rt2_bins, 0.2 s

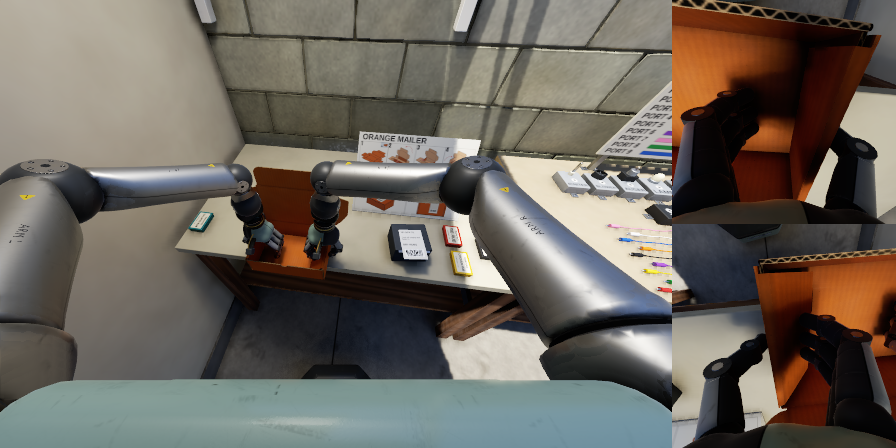R 515 43 851, 0 6 -100, 14 99 6, 33, tips 0 -25 145, 23 26 146, 0 26 146, -23 26 146. L 549 247 821, 0 1 -100, 12 99 1, 61, tips 0 40 145, 23 -41 147, 0 -38 147, -23 -38 147. Base. Head 0 52. Camera 127 1 1494, 62 0 -79, 0 -100 0

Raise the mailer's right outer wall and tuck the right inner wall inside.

0 128 127 118 110 130 128 192 128 130 128 128 128 128 128 128 128 128 126 128 128 128 128 128 128 128 136 128 128 128 128 130 127 128 128 127 128 128 127 128 128 128 128 128
